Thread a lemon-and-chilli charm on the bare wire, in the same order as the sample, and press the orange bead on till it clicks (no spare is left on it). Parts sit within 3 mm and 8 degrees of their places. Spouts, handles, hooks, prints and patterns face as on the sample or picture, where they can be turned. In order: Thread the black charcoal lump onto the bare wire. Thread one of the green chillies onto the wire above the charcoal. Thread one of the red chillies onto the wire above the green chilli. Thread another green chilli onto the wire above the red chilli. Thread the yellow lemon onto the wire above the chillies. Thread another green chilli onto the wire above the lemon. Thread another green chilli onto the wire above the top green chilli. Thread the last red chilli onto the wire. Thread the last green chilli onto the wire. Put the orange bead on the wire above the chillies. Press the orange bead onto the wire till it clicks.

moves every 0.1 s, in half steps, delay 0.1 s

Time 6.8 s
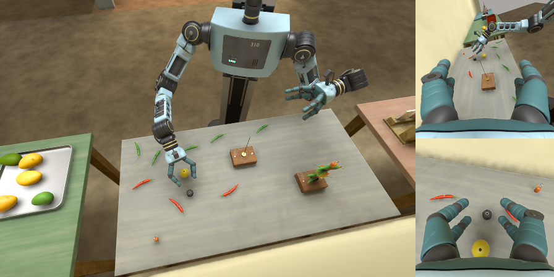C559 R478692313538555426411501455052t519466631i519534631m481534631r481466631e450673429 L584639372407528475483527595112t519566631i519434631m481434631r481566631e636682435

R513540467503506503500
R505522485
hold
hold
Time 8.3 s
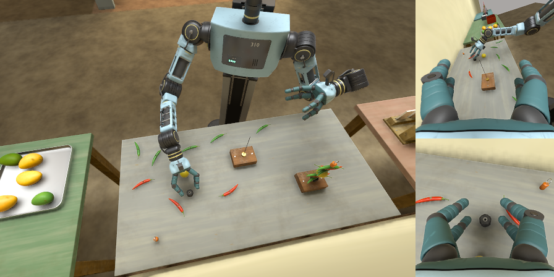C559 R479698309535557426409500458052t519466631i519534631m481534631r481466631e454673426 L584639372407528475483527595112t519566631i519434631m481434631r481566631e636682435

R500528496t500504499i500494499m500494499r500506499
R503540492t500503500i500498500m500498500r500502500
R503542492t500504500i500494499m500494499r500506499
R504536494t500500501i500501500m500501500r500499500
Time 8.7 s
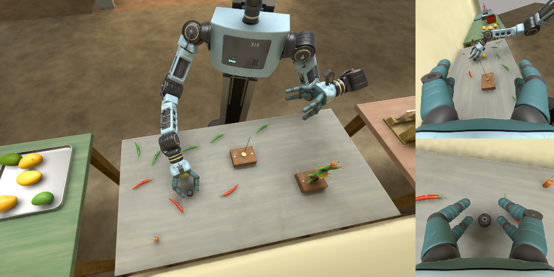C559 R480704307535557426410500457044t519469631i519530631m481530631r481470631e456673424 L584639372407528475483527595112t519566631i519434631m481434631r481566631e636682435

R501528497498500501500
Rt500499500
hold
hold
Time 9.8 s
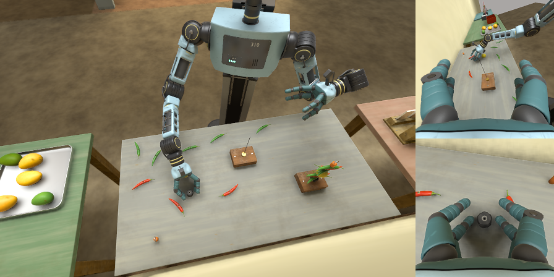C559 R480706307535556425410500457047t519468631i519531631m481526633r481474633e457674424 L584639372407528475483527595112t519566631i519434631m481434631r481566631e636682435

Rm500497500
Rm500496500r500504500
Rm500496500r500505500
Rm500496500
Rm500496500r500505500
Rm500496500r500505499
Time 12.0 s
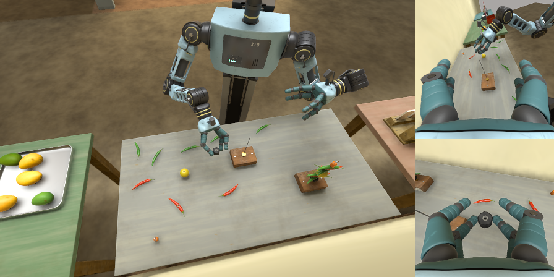C559 R513665345534556425409499458047t519468631i519531631m481522633r481480633e456680434 L584639372407528475483527595112t519566631i519434631m481434631r481566631e636682435

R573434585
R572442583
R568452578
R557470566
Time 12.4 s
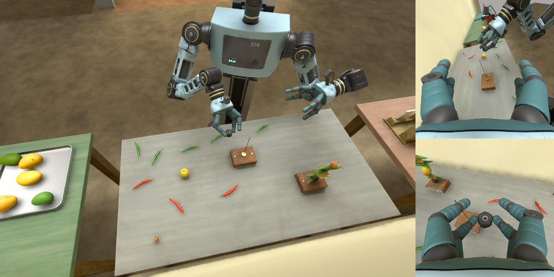C559 R524655357534556425409499458047t519468631i519531631m481522633r481480633e464680429 L584639373407528475483527595112t519566631i519434631m481434631r481566631e636682434

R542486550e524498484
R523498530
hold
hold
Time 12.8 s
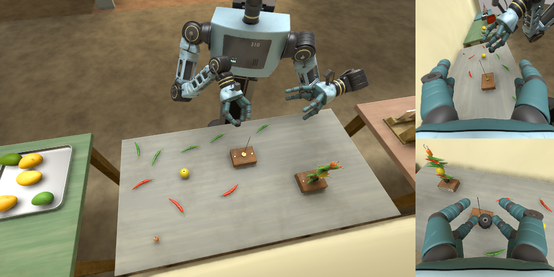C559 R531653365535556425409499458047t519468631i519531631m481519632r481483632e467680427 L584639373407528475483527595112t519566631i519434631m481434631r481566631e636682435

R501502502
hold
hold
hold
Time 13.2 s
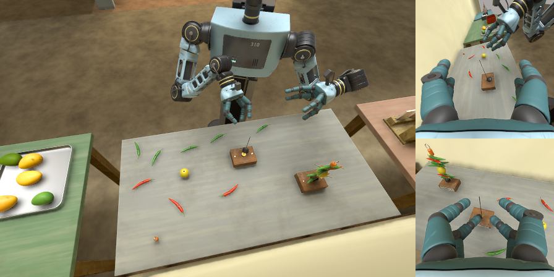C559 R531653365535557425409499457047t519468631i519531631m481517632r481484632e467680427 L584639372407528475483527595112t519566631i519434631m481434631r481566631e636682435

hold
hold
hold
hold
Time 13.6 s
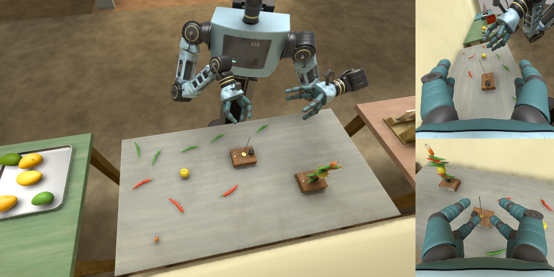C559 R531653365535557425410499457047t519468631i519531631m481517632r481484632e467680427 L584639372407528475483527595112t519566631i519434631m481434631r481566631e636682435

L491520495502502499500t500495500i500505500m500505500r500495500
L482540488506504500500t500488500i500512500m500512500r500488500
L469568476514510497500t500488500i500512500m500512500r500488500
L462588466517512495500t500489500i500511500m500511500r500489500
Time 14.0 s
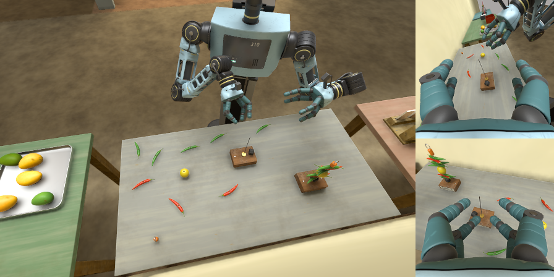C559 R531653365535557425410499457047t519468631i519531631m481517632r481484632e467680427 L582644371407529479486524596096t519556631i519443631m481443631r481557631e635683436

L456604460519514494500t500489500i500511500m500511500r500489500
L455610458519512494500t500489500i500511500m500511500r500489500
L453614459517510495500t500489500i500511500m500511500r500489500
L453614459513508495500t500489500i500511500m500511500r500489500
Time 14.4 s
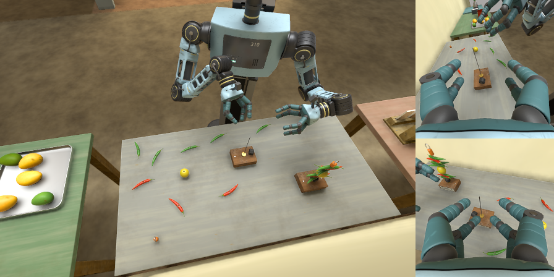C559 R531653365535557425409499457047t519468631i519531631m481517632r481484632e467680427 L573665362406533491495512599068t519541631i519457631m481457631r481543631e634683434

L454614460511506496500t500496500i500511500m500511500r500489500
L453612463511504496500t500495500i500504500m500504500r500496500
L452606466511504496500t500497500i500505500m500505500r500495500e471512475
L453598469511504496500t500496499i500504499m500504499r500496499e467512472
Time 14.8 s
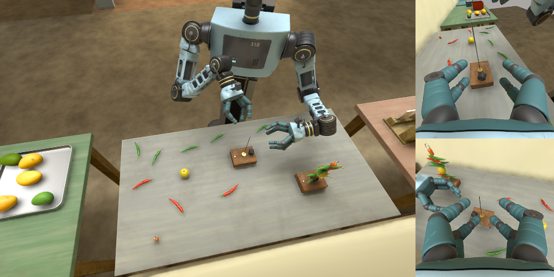C559 R531653365535557425409499458047t519468631i519531631m481517632r481484632e467680427 L566682357406535497498505600056t519536631i519463631m481463631r481537631e630685430

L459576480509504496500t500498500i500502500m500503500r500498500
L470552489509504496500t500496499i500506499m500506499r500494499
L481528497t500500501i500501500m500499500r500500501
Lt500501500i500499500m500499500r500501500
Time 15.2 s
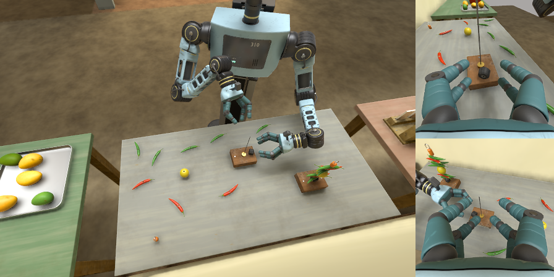C559 R531653365535557425409499457047t519468631i519531631m481517632r481484632e467680427 L560692354407537501501500600048t519532631i519468631m481468631r481532631e626686427

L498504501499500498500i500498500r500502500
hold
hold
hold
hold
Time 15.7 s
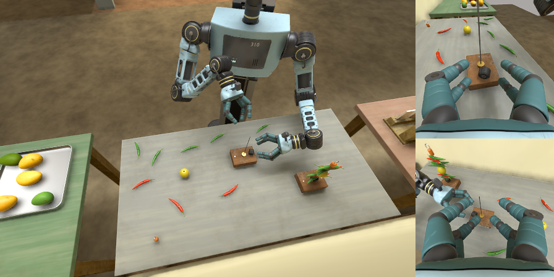C559 R531653365535557425410499457047t519468631i519531631m481517632r481484632e467680427 L559693354407537501501500600052t519534631i519466631m481466631r481534631e626686426

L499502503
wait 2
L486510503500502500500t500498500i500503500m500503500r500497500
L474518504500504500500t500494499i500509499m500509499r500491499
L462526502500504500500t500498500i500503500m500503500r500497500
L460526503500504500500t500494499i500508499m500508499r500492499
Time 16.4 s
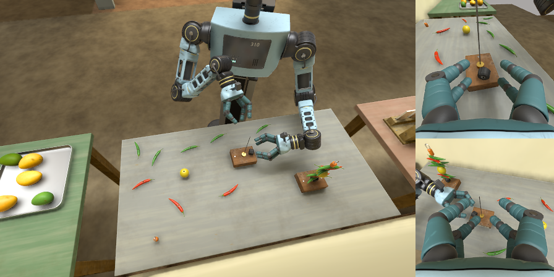C559 R531653365535557425409499457047t519468631i519531631m481517632r481484632e467680427 L556695354407537503503500600043t519530631i519471631m481471631r481529631e624687426

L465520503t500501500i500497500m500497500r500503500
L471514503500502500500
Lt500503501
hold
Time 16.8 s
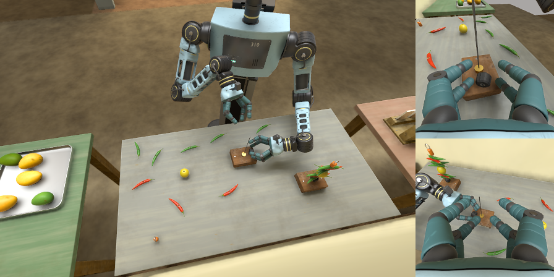C559 R531653365535557425410499457047t519468631i519531631m481517632r481484632e467680427 L551698354407537504505500600044t519531630i519470630m481470631r481530631e622687425

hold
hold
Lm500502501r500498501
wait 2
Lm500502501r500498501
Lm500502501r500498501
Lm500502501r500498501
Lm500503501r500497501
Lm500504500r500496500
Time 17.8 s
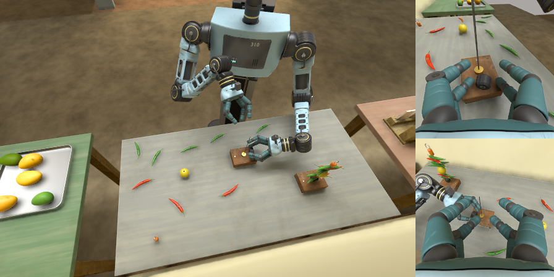C559 R531653365535557425410499457047t519468631i519531631m481517632r481484632e467680427 L550698354407537504505500600047t519532631i519469631m481472632r481528632e622687425

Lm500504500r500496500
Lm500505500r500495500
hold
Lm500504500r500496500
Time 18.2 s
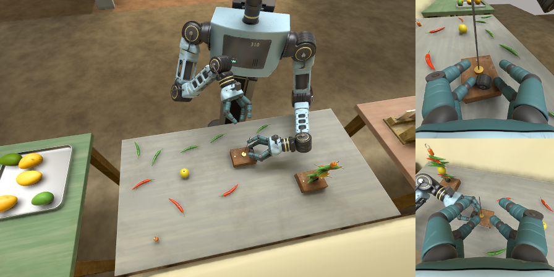C559 R531653365535557425410499457047t519468631i519531631m481517632r481484632e467680427 L550698354407537504505500600047t519532631i519469631m481477633r481523633e622687425

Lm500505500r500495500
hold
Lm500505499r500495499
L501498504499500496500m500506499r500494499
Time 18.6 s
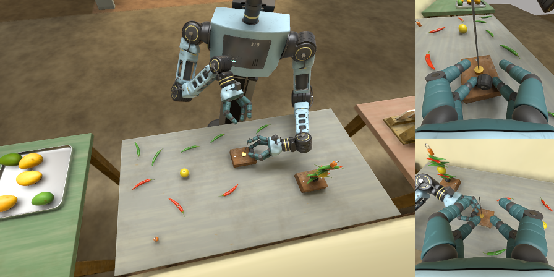C559 R531653365535557425410499457047t519468631i519531631m481517632r481484632e467680427 L550698354407537504505500600047t519532631i519469631m481479633r481521633e622687425

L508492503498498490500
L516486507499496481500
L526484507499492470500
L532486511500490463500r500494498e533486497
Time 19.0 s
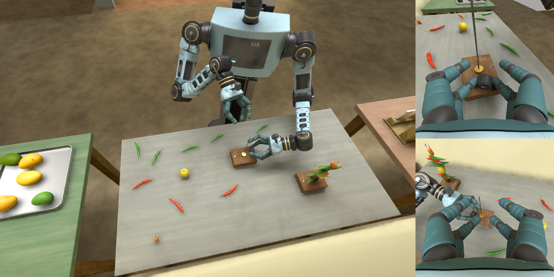C559 R531653365535557425410500457047t519468631i519531631m481517632r481484632e467680427 L552696355410544503503500600047t519532631i519469631m481480633r481521633e625686425

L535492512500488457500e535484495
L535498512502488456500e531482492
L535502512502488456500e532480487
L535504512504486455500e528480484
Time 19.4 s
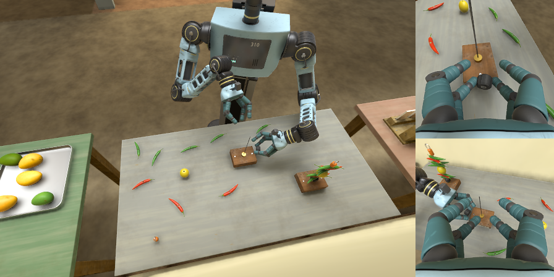C559 R531653365535557425410500457047t519468631i519531631m481517632r481484632e467680427 L559695356426568496495500600047t519532631i519469631m481480633r481520633e631683424

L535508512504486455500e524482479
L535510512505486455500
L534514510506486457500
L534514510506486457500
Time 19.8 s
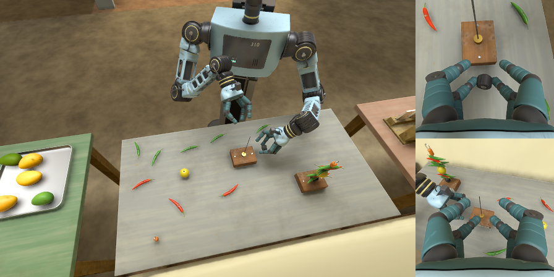C559 R531653365535557425410499457047t519468631i519531631m481517632r481484632e467680427 L565697358445583493487500599047t519532631i519469631m481480633r481520633e635680420

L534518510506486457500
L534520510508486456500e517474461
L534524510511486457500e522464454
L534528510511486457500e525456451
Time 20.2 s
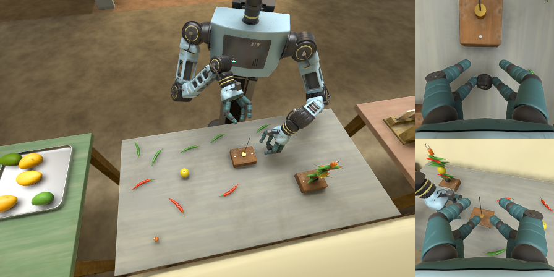C559 R531653365535557425409499457047t519468631i519531631m481517632r481484632e467680427 L573701359472596494478500598047t519532631i519469631m481480633r481520633e638676414

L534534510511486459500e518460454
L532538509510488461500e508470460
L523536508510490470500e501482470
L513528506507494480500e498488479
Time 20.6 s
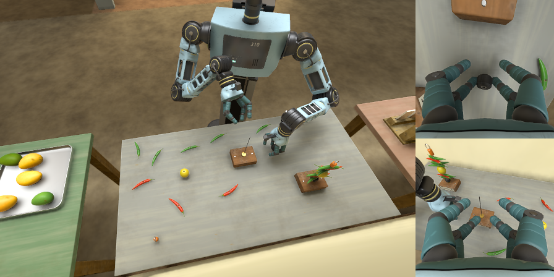C559 R531653365535557425409499457047t519468631i519531631m481517632r481484632e467680427 L578706361493600498471500596047t519532631i519469631m481480633r481520633e640670407

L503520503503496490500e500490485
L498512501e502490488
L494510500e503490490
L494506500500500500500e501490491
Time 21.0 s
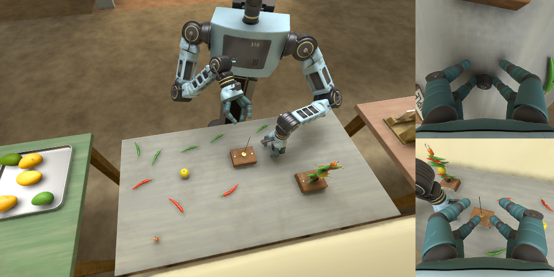C559 R531653365535557425410499457047t519468631i519531631m481517632r481484632e467680427 L579710361500600500469500595047t519532631i519469631m481480633r481520633e640668404

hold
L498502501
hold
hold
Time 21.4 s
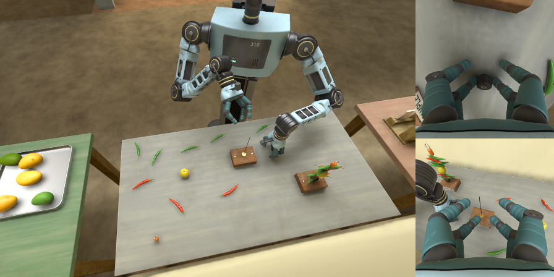C559 R531653365535557425410499457047t519468631i519531631m481517632r481484632e467680427 L578710361500600500469500595047t519532631i519469631m481480633r481520633e640668404

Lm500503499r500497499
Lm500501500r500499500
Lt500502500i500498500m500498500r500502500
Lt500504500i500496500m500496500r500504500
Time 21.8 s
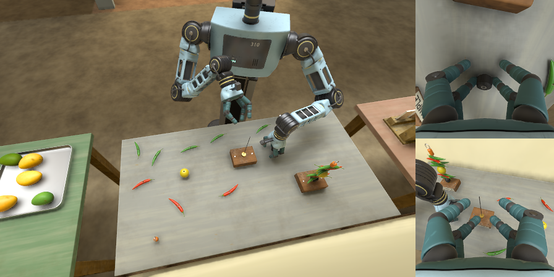C559 R531653365535557425410499457047t519468631i519531631m481517632r481484632e467680427 L578710361500600500469500595047t519532631i519469631m481479633r481521633e640668404

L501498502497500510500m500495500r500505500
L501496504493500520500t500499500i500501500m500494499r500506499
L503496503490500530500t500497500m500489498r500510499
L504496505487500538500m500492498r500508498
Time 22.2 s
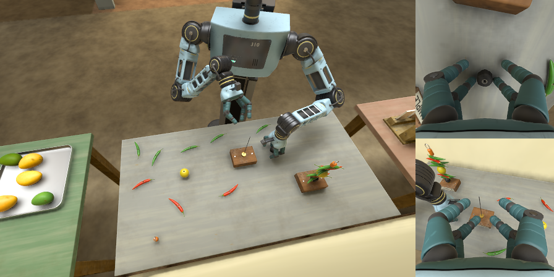C559 R531653365535557425410500457047t519468631i519531631m481517632r481484632e467680427 L578710361493600498469500595052t519534631i519466631m481474633r481526633e645666407

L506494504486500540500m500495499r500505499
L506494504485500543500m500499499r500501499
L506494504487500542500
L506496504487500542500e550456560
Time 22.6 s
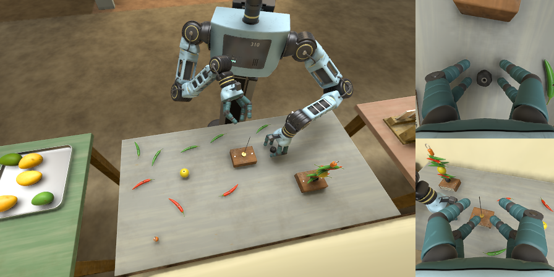C559 R531653365535557425410500457047t519468631i519531631m481517632r481484632e467680427 L579708361469595490469500595048t519532631i519468631m481468631r481532631e655659417

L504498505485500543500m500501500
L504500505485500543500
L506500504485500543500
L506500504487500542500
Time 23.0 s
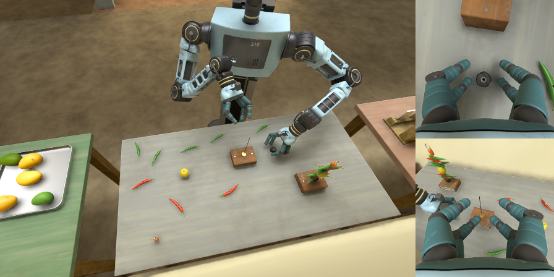C559 R531653365535557425410500457047t519468631i519531631m481517632r481484632e467680427 L579707361444581482469500595048t519532631i519468631m481469631r481532631e662652427

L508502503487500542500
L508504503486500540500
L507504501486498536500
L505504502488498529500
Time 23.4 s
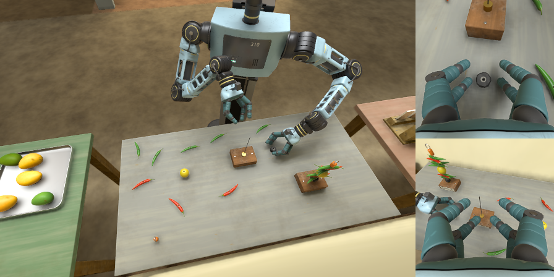C559 R531653365535557425410500457047t519468631i519531631m481517632r481484632e467680427 L580707362426563476469499595048t519532631i519468631m481469631r481532631e661655437

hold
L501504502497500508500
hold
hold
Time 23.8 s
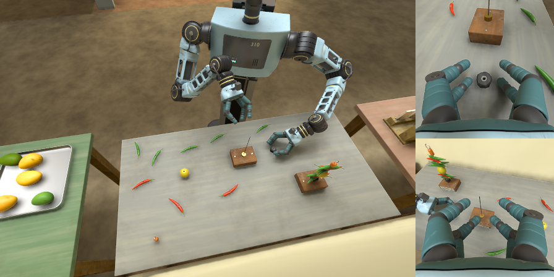C559 R531653365535557425410499457047t519468631i519531631m481517632r481484632e467680427 L581707362422556474469500595048t519532631i519468631m481469631r481532631e659658441

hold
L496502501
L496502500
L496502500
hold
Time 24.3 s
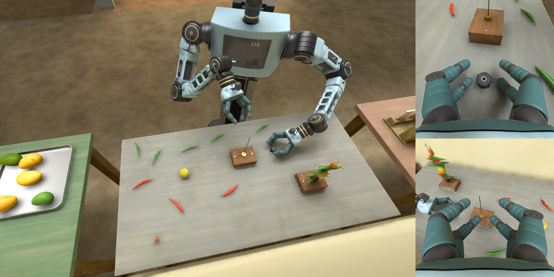C559 R531653365535557425410499457047t519468631i519531631m481517632r481484632e467680427 L580707361422556474469500595048t519532631i519468631m481469631r481532631e659659441

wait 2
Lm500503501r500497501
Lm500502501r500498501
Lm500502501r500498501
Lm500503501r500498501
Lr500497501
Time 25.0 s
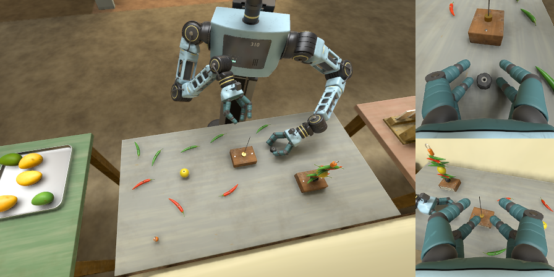C559 R531653365535557425410499457047t519468631i519531631m481517632r481484632e467680427 L580707361422556474469500595048t519532631i519468631m481471632r481529632e659659440

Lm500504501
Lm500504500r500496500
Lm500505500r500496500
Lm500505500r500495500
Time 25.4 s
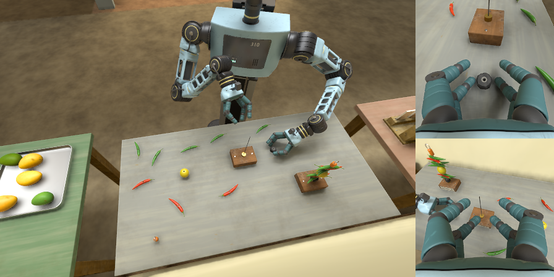C559 R531653365535557425410499457047t519468631i519531631m481517632r481484632e467680427 L580707361422556474469500595048t519532631i519468631m481476633r481525633e659659440

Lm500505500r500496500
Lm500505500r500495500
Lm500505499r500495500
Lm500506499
